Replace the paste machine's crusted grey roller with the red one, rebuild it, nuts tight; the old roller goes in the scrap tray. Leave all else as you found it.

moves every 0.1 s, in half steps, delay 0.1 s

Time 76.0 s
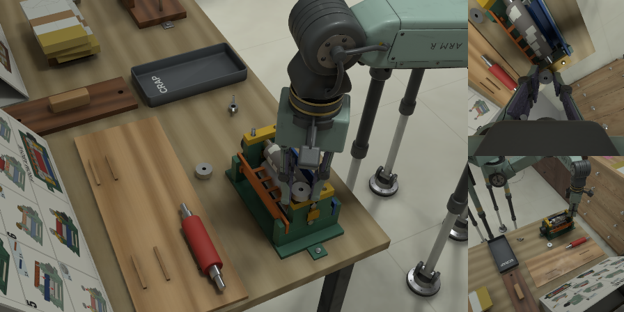C546 R525652385500600499600500505025e611605411

R499500502500392500500e499506498
R498500501500390500500
R498500501501390502500e499504498
R498500501501388502500e501508496
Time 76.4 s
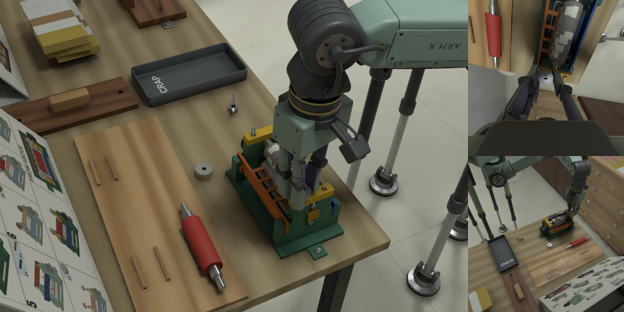C546 R525652385500600500564500577025e611605411

R498500501500400500500
R498500501500436500500
hold
hold
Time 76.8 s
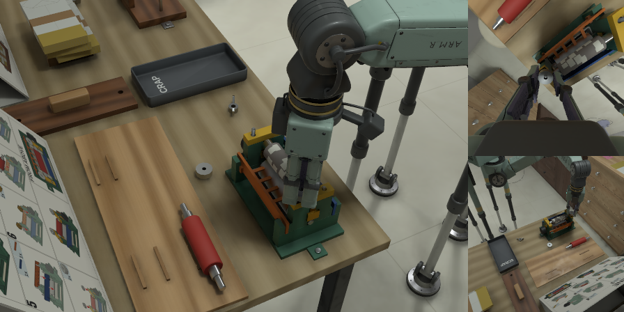C546 R525652385500600500521500598025e611603412

hold
R500500500501508502510
R500500500501522502509
R500500500500556500500
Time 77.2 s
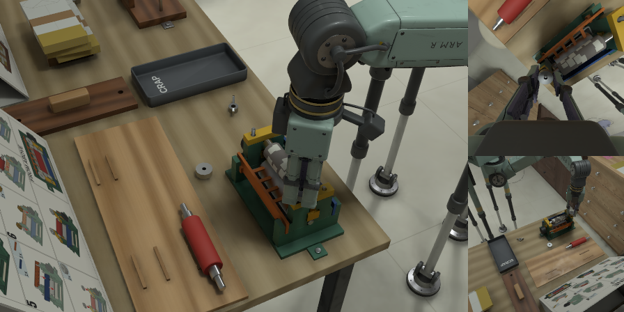C546 R525652385500600500528500596029e611604411

R500500500499590498500
R499500498500606500500
R500500500500608500500
R500502500500608500500e497532488
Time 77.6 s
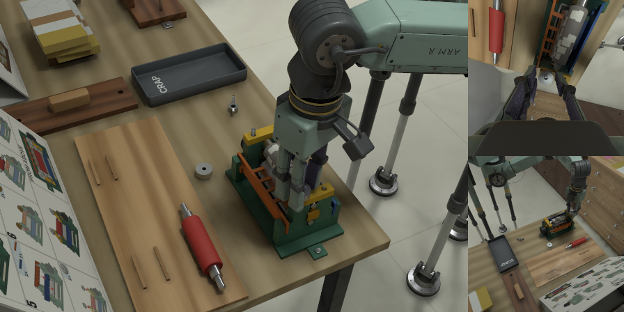C546 R525652385500600500585500552034e611609409

R498500501500610500500
R500500500500610500500
R502500499500608500500
R500500500500608500500e500500500
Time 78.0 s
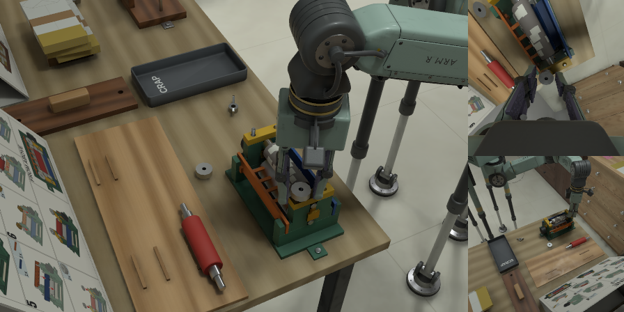C546 R525652385500600500596500472034e610615407

R500502500500608500500
R500500500500610500500
R500500500500610500500e501492502
R500500500498608501500
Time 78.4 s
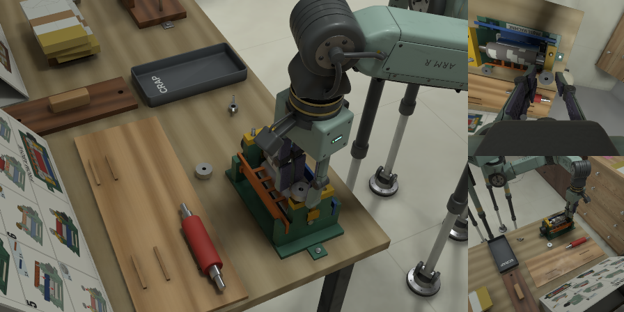C546 R525653385500600500545500410034e610615407

R500498500498610501500
R499502498500608500500e501494502
R500500500499608498500
R501498502500606500500
